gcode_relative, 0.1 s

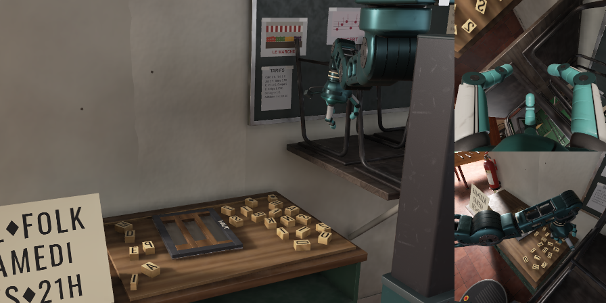R 640 -353 412, 32 -44 -84, 31 -79 53, 69, tips 0 -43 153, 37 21 152, -37 21 152. Base. Camera -656 742 765, 85 -44 -28, -45 -89 1

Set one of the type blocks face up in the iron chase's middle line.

G91 G1 X10.8 Y10.5 Z-1.0 A1.3 B-3.8 C-8.5 S69.4
